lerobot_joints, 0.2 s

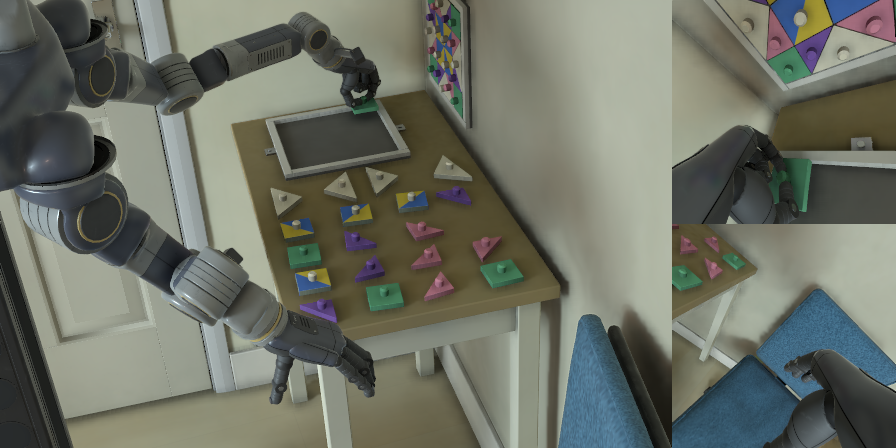R joints -36 36 91 133 -4 -112 -64, 342 -319 92, 0 0 -100, 100 0 0, 96, tips 15 -12 123, 21 106 124, 4 106 125, -13 107 122, -28 104 102. L joints 53 64 -52 38 36 -51 14, 616 601 32, 3 2 -100, -82 -57 -4, 3, tips 18 -33 106, 19 -58 108, 6 -43 69, -10 -40 62, -21 -40 56. Torso joints 528. Base. Camera 226 -1346 1001, 13 83 -54, 97 -21 -9
{"right_j1.pos": -36.2, "right_j2.pos": 36.1, "right_j3.pos": 91.2, "right_j4.pos": 132.6, "right_j5.pos": -4.3, "right_j6.pos": -111.6, "right_j7.pos": -64.2, "right_grip.pos": 100, "right_thumb_x.pos": 14.9, "right_thumb_y.pos": -12.0, "right_thumb_z.pos": 123.1, "right_index_x.pos": 21.1, "right_index_y.pos": 105.6, "right_index_z.pos": 124.2, "right_middle_x.pos": 4.0, "right_middle_y.pos": 106.3, "right_middle_z.pos": 125.3, "right_ring_x.pos": -12.5, "right_ring_y.pos": 106.7, "right_ring_z.pos": 121.6, "right_little_x.pos": -28.1, "right_little_y.pos": 104.4, "right_little_z.pos": 102.2, "left_j1.pos": 53.0, "left_j2.pos": 63.8, "left_j3.pos": -51.7, "left_j4.pos": 37.5, "left_j5.pos": 36.0, "left_j6.pos": -50.6, "left_j7.pos": 13.8, "left_grip.pos": 3, "left_thumb_x.pos": 17.7, "left_thumb_y.pos": -33.1, "left_thumb_z.pos": 106.1, "left_index_x.pos": 18.8, "left_index_y.pos": -58.4, "left_index_z.pos": 108.2, "left_middle_x.pos": 6.4, "left_middle_y.pos": -43.4, "left_middle_z.pos": 69.4, "left_ring_x.pos": -9.7, "left_ring_y.pos": -40.5, "left_ring_z.pos": 62.3, "left_little_x.pos": -21.0, "left_little_y.pos": -40.2, "left_little_z.pos": 56.3, "t1.pos": 528.2, "forward.pos": 0.0, "left.pos": 0.0, "turn_left.pos": 0.0}

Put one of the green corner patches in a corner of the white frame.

{"right_j1.pos": -36.2, "right_j2.pos": 36.1, "right_j3.pos": 91.2, "right_j4.pos": 132.6, "right_j5.pos": -4.3, "right_j6.pos": -111.6, "right_j7.pos": -64.2, "right_grip.pos": 100, "right_thumb_x.pos": 14.9, "right_thumb_y.pos": -12.0, "right_thumb_z.pos": 123.1, "right_index_x.pos": 21.1, "right_index_y.pos": 105.6, "right_index_z.pos": 124.2, "right_middle_x.pos": 3.9, "right_middle_y.pos": 106.3, "right_middle_z.pos": 125.3, "right_ring_x.pos": -12.6, "right_ring_y.pos": 106.7, "right_ring_z.pos": 121.6, "right_little_x.pos": -28.2, "right_little_y.pos": 104.3, "right_little_z.pos": 102.2, "left_j1.pos": 53.0, "left_j2.pos": 63.8, "left_j3.pos": -51.7, "left_j4.pos": 37.4, "left_j5.pos": 36.1, "left_j6.pos": -50.5, "left_j7.pos": 13.8, "left_grip.pos": 2, "left_thumb_x.pos": 18.2, "left_thumb_y.pos": -33.7, "left_thumb_z.pos": 105.3, "left_index_x.pos": 18.5, "left_index_y.pos": -57.4, "left_index_z.pos": 107.3, "left_middle_x.pos": 6.4, "left_middle_y.pos": -43.4, "left_middle_z.pos": 69.3, "left_ring_x.pos": -9.8, "left_ring_y.pos": -40.5, "left_ring_z.pos": 62.6, "left_little_x.pos": -21.0, "left_little_y.pos": -39.7, "left_little_z.pos": 56.5, "t1.pos": 528.2, "forward.pos": 0.0, "left.pos": 0.0, "turn_left.pos": 0.0}
